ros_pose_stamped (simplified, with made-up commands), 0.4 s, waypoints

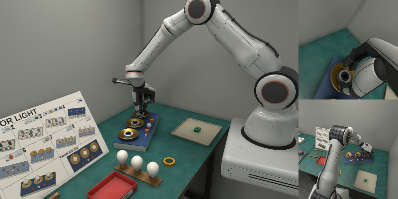R 675 -240 67, 1 0 -100, 14 -99 0, 46, tips 22 32 177, 34 99 178, 9 99 177, -14 58 90, -31 57 81. Base. Camera 151 775 594, 39 -84 -37, -91 -41 -1
pose: {position: {x: 0.6747, y: -0.2405, z: 0.0668}, orientation: {x: -0.998, y: -0.068, z: -0.007, w: 0.001}}
gripper: {position: 0.0459}
thumb: {thumb_x: 0.0216, thumb_y: 0.0319, thumb_z: 0.1767}
index: {index_x: 0.0341, index_y: 0.0991, index_z: 0.1779}
middle: {middle_x: 0.0093, middle_y: 0.0992, middle_z: 0.1773}
ring: {ring_x: -0.0141, ring_y: 0.0575, ring_z: 0.0900}
little: {little_x: -0.0311, little_y: 0.0569, little_z: 0.0810}
base: {forward: 0.0000, left: 0.0000, turn_left: 0.000}

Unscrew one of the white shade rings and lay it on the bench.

pose: {position: {x: 0.6745, y: -0.2404, z: 0.0664}, orientation: {x: -0.953, y: 0.303, z: -0.002, w: 0.001}}
gripper: {position: 0.0460}
thumb: {thumb_x: 0.0214, thumb_y: 0.0332, thumb_z: 0.1767}
index: {index_x: 0.0331, index_y: 0.1001, index_z: 0.1779}
middle: {middle_x: 0.0093, middle_y: 0.1001, middle_z: 0.1783}
ring: {ring_x: -0.0141, ring_y: 0.0575, ring_z: 0.0937}
little: {little_x: -0.0300, little_y: 0.0558, little_z: 0.0833}
base: {forward: -0.0001, left: 0.0000, turn_left: 0.000}
